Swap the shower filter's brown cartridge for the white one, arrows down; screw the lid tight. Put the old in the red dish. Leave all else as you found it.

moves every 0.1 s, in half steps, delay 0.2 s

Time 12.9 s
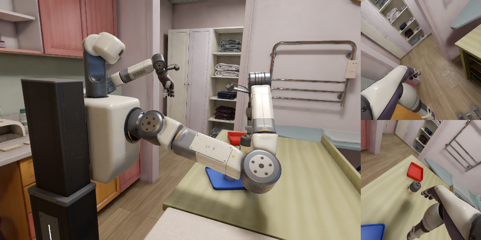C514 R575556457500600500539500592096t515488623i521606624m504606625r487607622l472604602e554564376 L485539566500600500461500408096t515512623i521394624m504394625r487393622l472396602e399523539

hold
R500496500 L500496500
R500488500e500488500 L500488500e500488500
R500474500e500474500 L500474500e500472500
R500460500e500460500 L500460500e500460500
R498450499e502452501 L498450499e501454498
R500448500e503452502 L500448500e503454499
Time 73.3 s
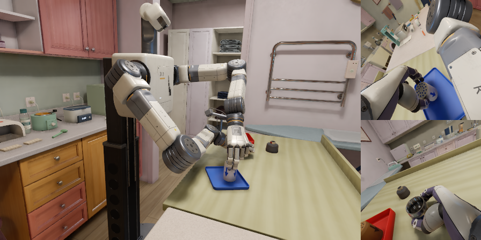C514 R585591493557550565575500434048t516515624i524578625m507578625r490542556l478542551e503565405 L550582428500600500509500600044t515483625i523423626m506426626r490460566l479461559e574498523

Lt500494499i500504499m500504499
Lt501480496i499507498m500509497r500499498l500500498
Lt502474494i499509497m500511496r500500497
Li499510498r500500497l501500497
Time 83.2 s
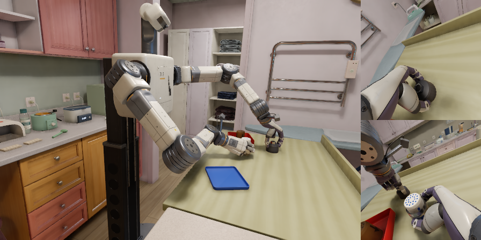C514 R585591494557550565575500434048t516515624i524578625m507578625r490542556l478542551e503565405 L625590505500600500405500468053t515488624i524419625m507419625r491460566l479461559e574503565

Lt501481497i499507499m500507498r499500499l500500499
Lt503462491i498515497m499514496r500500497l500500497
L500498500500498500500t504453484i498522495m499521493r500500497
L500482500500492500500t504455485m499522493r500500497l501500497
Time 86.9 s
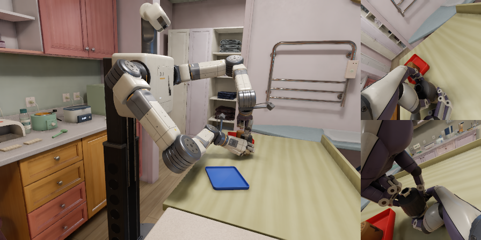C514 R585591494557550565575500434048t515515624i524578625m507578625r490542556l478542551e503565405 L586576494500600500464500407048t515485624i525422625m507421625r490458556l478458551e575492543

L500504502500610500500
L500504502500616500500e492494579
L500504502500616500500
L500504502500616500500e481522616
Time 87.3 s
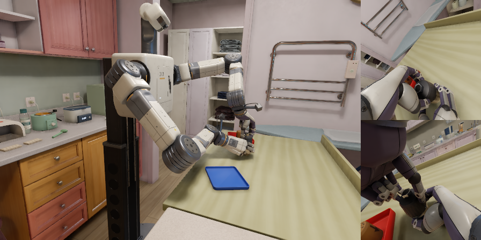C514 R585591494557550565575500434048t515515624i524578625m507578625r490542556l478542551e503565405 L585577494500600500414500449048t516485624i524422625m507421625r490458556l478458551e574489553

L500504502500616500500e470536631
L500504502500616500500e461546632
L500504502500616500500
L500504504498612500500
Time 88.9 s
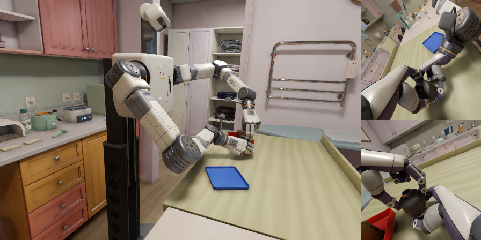C514 R585591494557550565575500434048t516515624i524578625m507578625r490542556l478542551e503565405 L585577495500600501515499599048t518485624i525422625m507422625r490458556l478458551e564501589

L504504500500608502500
L504504500500614502500e542518410
L502504500500618500500
L502504500500616500500e534504398
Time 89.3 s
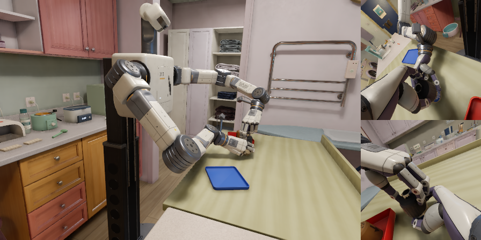C514 R585591494557550565575500434048t516515624i524578625m507578625r490542556l478542551e503565405 L586577495500600500569500572048t517485624i525422625m507422625r490457556l478458551e568509581

L502504500502610500500
L504502498502572502500
L504502498502532502500t502454483
hold
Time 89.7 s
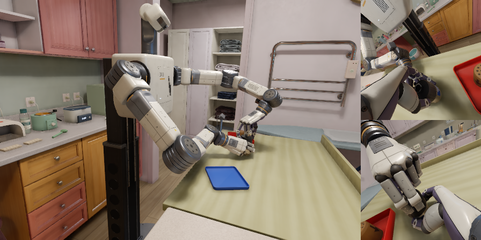C514 R585591494557550565575500434048t516515624i524578625m507578625r490542556l478542551e503565405 L586577495501600500600499505048t517485624i525422625m507421625r490457556l478458551e574510563

hold
L502502500
L502500500
hold
hold
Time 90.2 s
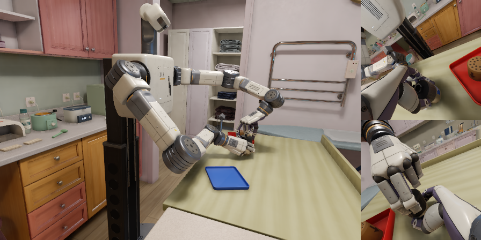C514 R585591493557550565575500434048t516515624i524578625m507578625r490542556l478542551e503565405 L586577495500600500600500498048t516484624i525422625m507421625r490457556l478458551e575510559

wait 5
L502502500t501466491i498518497m500517496
Rt502546483 Lt500490499i499505500m500505499
Lt500501500i500499500m500499500
L502504500t500503500i500497500m500497500
Lt500506500i500495500m500496500
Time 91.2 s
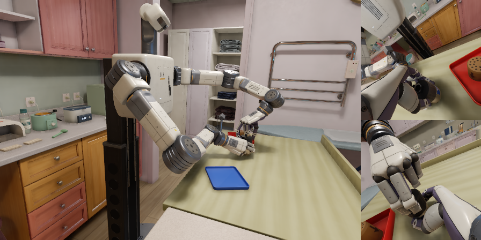C514 R585591493557550565575500434048t516515624i524578625m507578625r490542556l478542551e503565405 L586577495500600500600500499049t515485624i525421626m507420626r490457556l478458551e575510559

L500502500500494500500t500512499i499489499m500489499r500500503l500501501
L500500500500456500500t500508500m499491500r500502506l501502505
L500498500500414500500t500502500i499498500m499497500r500501504l500502504e481500574
L500496502500390500500m500503500r500502505
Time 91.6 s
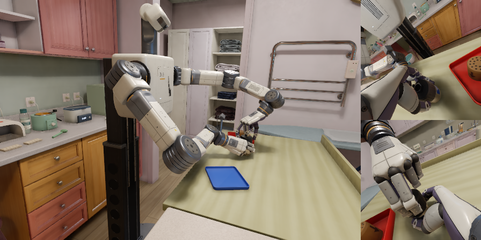C514 R585591493557550565575500434048t516515624i524578625m507578625r490542556l478542551e503565405 L586578495500600500600500500063t515492624i524415626m507414625r490457557l478459551e575511559

L500494502498386500500m500504500r500502504l501501503e465490600
L500496500498384500500i500502500l501501503
L500496500498388500500t500499500i500501500r500500502
Re500500500 L498498500498396500500l500500502e461476570
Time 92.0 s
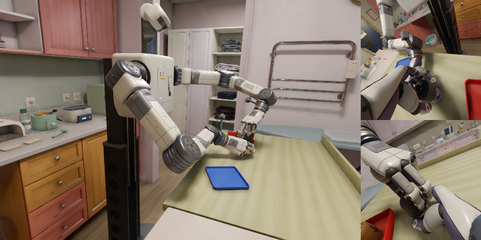C514 R585591494557550565575500434048t516515624i524578625m507578625r490542556l478542551e503565405 L586577495500600501572500569067t515494624i524412625m506413625r490460564l479461557e569510580

L500498500500406498500e469460551
L500500500500416498500
L500500498498428500500e486464517
L498500498498434500500
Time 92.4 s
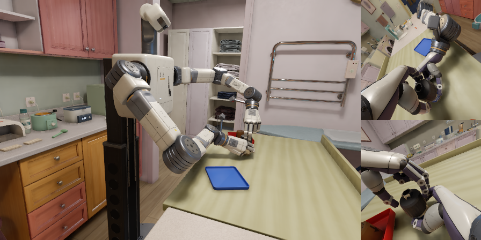C514 R585591494557550565575500434048t516515624i524578625m507578625r490542556l478542551e503565405 L586577495500600501518499598066t515494624i524413625m506413625r490460566l479461559e563505589

L498498500500438500500e496470500
L498500500500438502500
L500502500500434500500
L502504500500430500500
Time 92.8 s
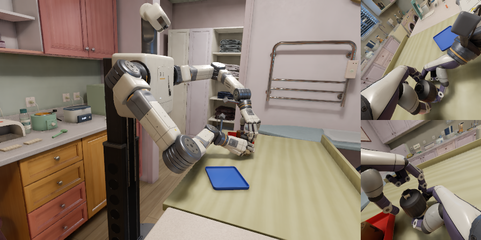C514 R585591494557550565575500434048t516515624i524578625m507578625r490542556l478542551e503565405 L585577495500600501471499596066t515494624i524413625m506413625r490460566l479461559e561499592

L502502500500424498500
L504502498500410500500e527520463
L502502498500396500500
L502502498500388498500e548514413
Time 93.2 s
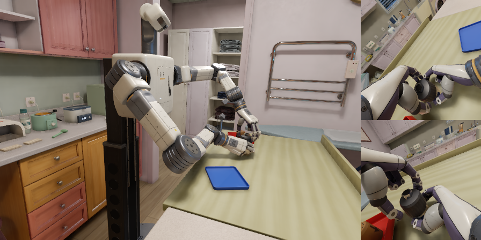C514 R585591494557550565575500434048t516515624i524578625m507578625r490542556l478542551e503565405 L585577495500600501425499567066t515494624i524413625m506413625r490460566l479461559e563503589

L500500500500386498500
Re498500500 L502500500500386500500e542516393
L500502500502386502500
L500502500502384502500e528512395
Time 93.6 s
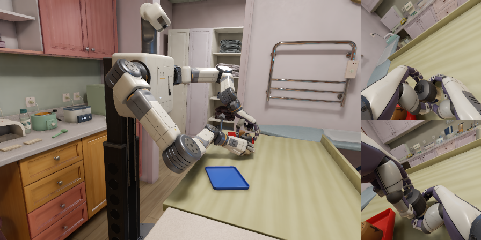C514 R585591494557550565575500434048t516515624i524578625m507578625r490542556l478542551e503564405 L586577495500600499400500506066t515494624i524413625m506413625r490460566l479461559e570506576

Re502502500 L498502498502384502500e520482398
L500500500502386502500e512446400
L500498500502398502500e504434417
L500498500502436500500
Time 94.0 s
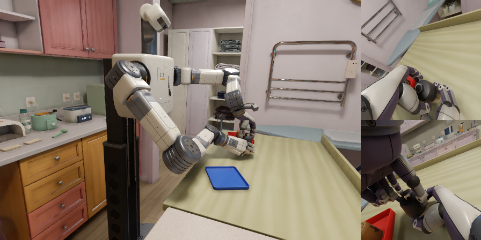C514 R585591493557550565575500434048t516515624i524578625m507578625r490542556l478542551e503565405 L585578495500600499425499433066t515494624i524413625m506413625r490460566l479461559e576507557

hold
L502498502500496502500
hold
Lt500497500i500502500m500502500
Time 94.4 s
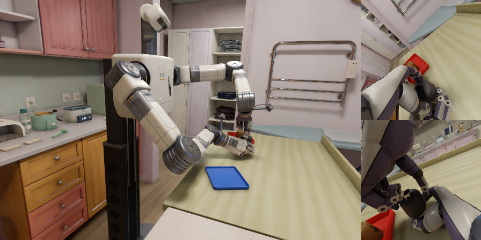C514 R585591493557550565575500434048t516515624i524578625m507578625r490542556l478542551e504565405 L585577495501600500464500407066t515494624i524413625m506413625r490460566l479461559e576499546

Lt500495500i500505500m500505500
Lt500495500m500505500
Lt500495500i500505500m500505500
Lt500496500i500505500m500505500
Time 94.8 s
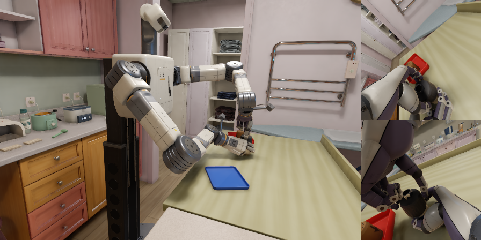C514 R585591493557550565575500434048t516515624i524578625m507578625r490542556l478542551e503565405 L585577495500600500465500406061t515491624i524415625m506415625r490460566l479461559e576499546

Lt500501500i500505500m500505500
Lt500501500i501500500m500505500
Lt501487499i500505500m500505499
L500500498500502500500t502468494i499514498m500512496r500500497l500499498
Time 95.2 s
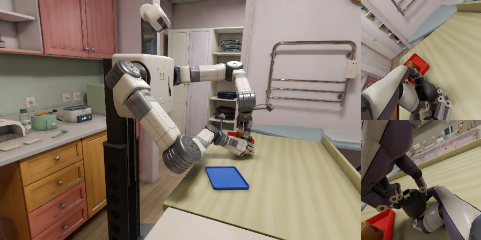C514 R585591494557550565575500434048t516515624i524578625m507578625r490542556l478542551e503565405 L585577495500600500465500406053t515490624i524421626m506422626r490460566l479461559e576499546

L500502498500532500500t504454486i498522495m500520493l501500497
L502502500500574500500t504454485i498523495m499521493r500500497l501499497e497476526
L502500502500604500500t505453484i497526494m499524492r500500497l501499498
L500502502500614500500r500500497l500500498e488466563
L500502500500616500500t505453483r500500497l500500498
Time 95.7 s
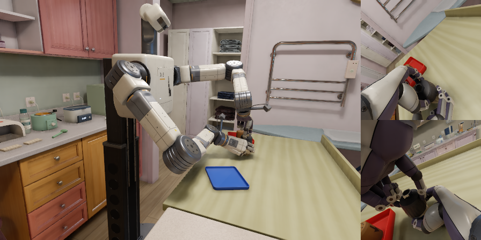C514 R585591493557550565575500434048t516515624i524578625m507578625r490542556l478542551e503565405 L585577495500600500445500417049t515485624i524422625m506422625r490460563l479461556e576497548

L500502500500614500500r500500497l500500498
L500502500500614500500e473506611
L498502500500614500500r500499498l500499498e464526622
L500502502500616500500
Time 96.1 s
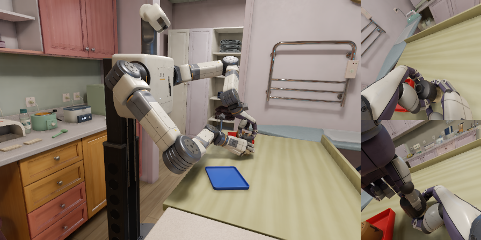C514 R585591493557550565575500434048t516515624i524578625m507578625r490542556l478542551e503565405 L585578495500600500402500481048t515485624i523422626m505423625r490460559l479460554e573492563

L500502502498614500500
L500502502498602502500t504454483i498527493r499499499l500499499
L498502502498582502500
L498502500500570502500
